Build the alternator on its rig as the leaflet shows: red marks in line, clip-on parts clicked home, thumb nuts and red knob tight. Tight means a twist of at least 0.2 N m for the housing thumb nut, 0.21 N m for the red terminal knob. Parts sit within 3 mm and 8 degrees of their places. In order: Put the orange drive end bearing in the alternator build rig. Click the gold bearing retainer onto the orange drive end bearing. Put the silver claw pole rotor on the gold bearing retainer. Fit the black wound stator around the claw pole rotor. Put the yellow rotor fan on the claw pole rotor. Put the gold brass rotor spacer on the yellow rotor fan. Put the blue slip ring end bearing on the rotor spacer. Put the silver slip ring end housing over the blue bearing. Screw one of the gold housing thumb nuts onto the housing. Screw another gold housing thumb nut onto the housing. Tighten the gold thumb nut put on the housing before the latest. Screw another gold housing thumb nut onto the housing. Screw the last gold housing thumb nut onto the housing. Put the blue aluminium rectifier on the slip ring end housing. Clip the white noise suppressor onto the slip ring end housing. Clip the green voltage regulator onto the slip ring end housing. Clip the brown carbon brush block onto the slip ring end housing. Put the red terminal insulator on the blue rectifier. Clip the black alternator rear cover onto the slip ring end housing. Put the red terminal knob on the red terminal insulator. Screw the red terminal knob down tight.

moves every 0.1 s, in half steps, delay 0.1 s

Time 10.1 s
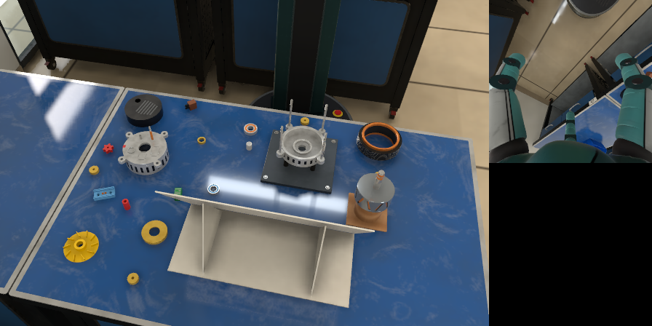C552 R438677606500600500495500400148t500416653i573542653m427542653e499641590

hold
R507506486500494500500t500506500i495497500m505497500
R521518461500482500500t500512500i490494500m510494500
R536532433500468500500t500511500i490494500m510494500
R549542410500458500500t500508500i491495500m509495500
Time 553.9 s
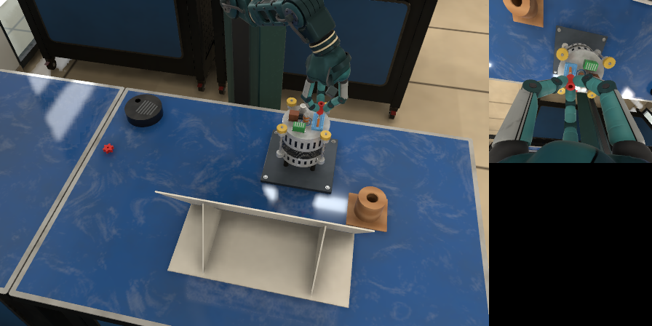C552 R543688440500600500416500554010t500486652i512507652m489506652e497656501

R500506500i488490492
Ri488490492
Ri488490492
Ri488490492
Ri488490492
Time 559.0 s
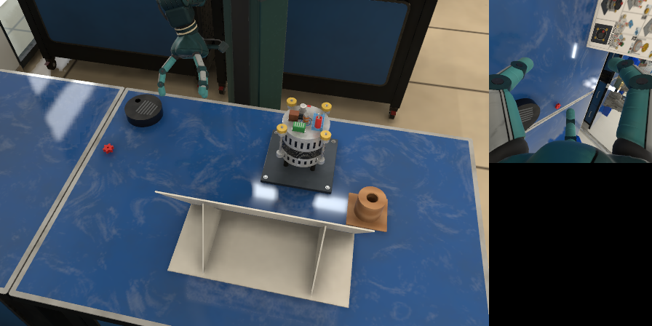C552 R459711477496569428460433438128t500428652i563536652m437536652e467681568

R422538534520458574500
R428534531529456568500
R433532527536456561500
R439530522543456551500
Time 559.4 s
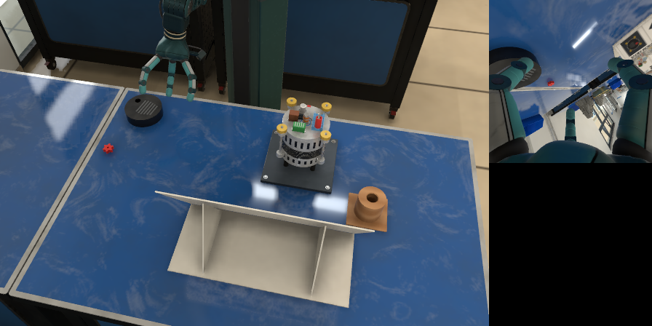C552 R443719484482574435517438424128t500428652i563536652m437536652e467680572

R446528519549452542500
R453526516551450532500
R457526514551448525500
R462524513549446516500
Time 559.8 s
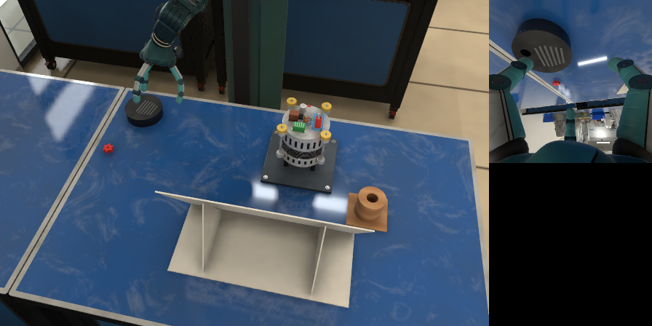C552 R432725489480588456558474422128t500428652i563536652m437536652e466682565

R466522511547444510500
R470520509544442503500
R474518506543440498500
R479518505539438492500
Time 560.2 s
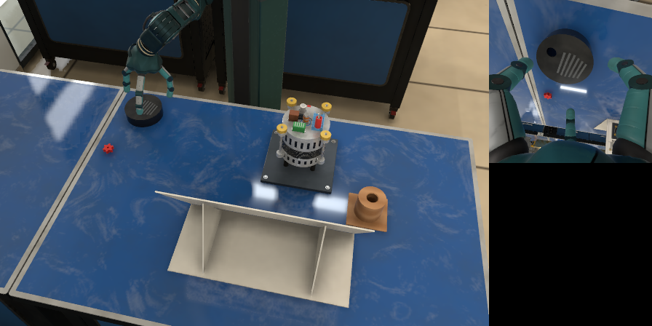C552 R425730492489598481586500449128t500428652i563536652m437536652e465682558

R482518505533438491500
R488516504522442493500
R493514503511448495500
R498510503504460498500
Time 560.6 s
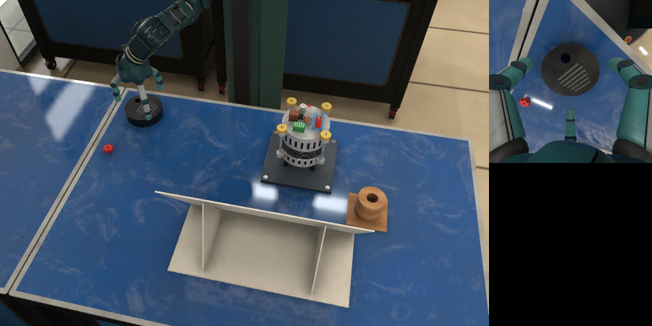C552 R422733493499600499600501491128t500428652i563536652m437536652e464682553

R499508502500474500500
R500504500500486500500
hold
R500500500
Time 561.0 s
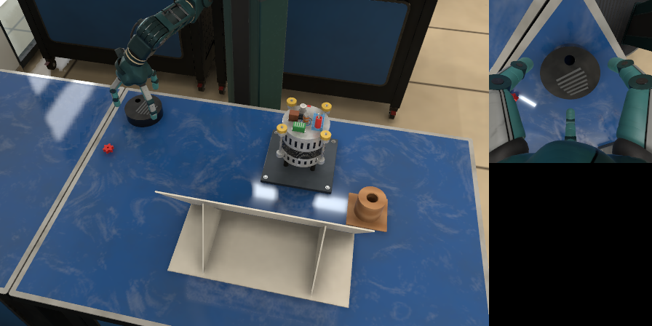C552 R422735494500600500600500508128t500428652i563536652m437536652e465682555

hold
hold
R499504502
R499508502
R499514502
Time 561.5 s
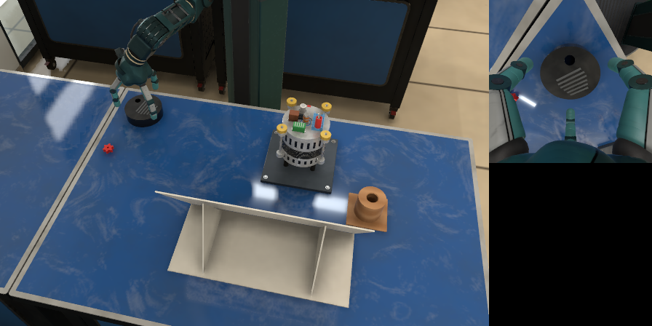C552 R422735494500600500600500508128t500428652i563536652m437536652e465682556

R499518502
R499520502
R500520500
R500516500
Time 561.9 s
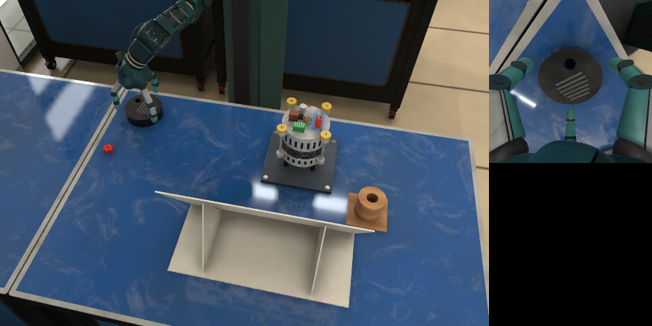C552 R422738494500600500600500508128t500428652i563536652m437536652e465682556

R500510500
R500504500
R500502500
hold
